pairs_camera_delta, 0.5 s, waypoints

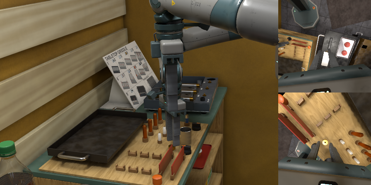R 126 177 1434, 6 95 31, -36 -27 89, 40. L 81 28 962, 6 95 31, 3 31 -95, 28. Base. Camera 1528, -6 -95 -31

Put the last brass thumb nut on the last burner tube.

R: position x=-4 y=+17 z=+5 rotation rx=-0.1 ry=+0.2 rz=+0.0 | L: position x=+0 y=+0 z=+0 rotation rx=+0.2 ry=+0.0 rz=-0.1 | base forward=+0 left=+0 turn_left=+0.0
